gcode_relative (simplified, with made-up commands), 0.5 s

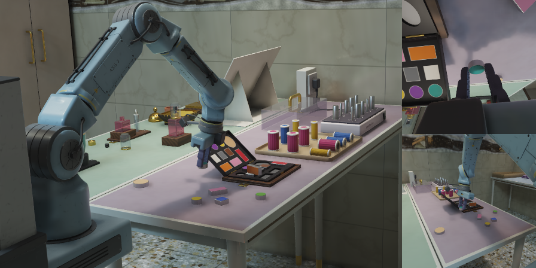R 624 -29 869, -3 23 -97, -99 -13 0, 27. Camera -925 -1009 1375, 82 52 -23, 53 -85 -5

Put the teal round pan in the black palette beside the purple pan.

G91 G1 X67.1 Y-53.8 Z-11.2 A-0.4 B-0.1 C18.1 S21.2
